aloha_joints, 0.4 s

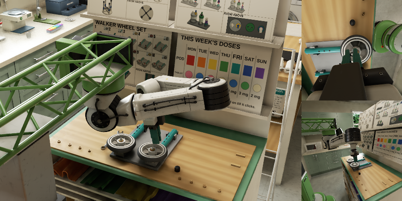R joints 74 104 -100 140 -95 82 -30, 579 -83 129, 3 -18 -98, -99 -11 -1, 12. Torso joints 429. Base. Camera -693 -661 1059, 80 38 -47, 43 -90 1
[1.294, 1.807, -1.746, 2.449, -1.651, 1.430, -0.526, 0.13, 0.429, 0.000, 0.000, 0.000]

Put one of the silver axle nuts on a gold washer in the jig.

[1.284, 1.814, -1.732, 2.492, -1.634, 1.441, -0.441, 0.00, 0.429, 0.000, 0.000, 0.000]
